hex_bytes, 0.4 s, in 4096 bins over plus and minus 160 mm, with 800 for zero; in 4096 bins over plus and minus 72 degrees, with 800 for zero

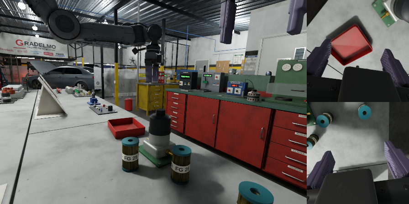R 175 -77 283, 0 100 0, 58 0 -81, 94. L -5 28 743, 0 100 1, -29 0 -96, 94. Base. Camera 323, 1 18 98, 100 -3 0

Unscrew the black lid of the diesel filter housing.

800800800800800800000994A6F92E800800D03000800800800
